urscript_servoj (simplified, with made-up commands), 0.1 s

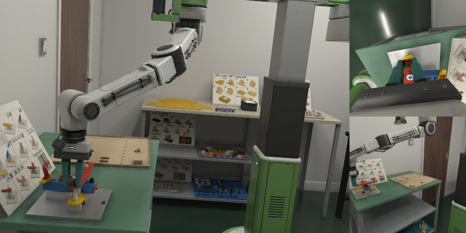R joints -86 76 108 43 -93 -68 131, 641 529 116, 0 -1 -100, 100 0 0, 25. Torso joints 607. Base. Camera 383 1546 528, -2 -98 -20, -100 0 7
servoj([-1.4951, 1.3194, 1.8792, 0.7565, -1.6214, -1.1831, 2.2836])
rq_move(188)
set_torso([0.607])
set_base([0.000, 0.000, 0.0000])

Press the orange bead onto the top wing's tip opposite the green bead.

servoj([-1.5122, 1.3430, 1.8718, 0.8013, -1.6167, -1.2021, 2.2589])
set_base([0.000, 0.000, 0.0003])
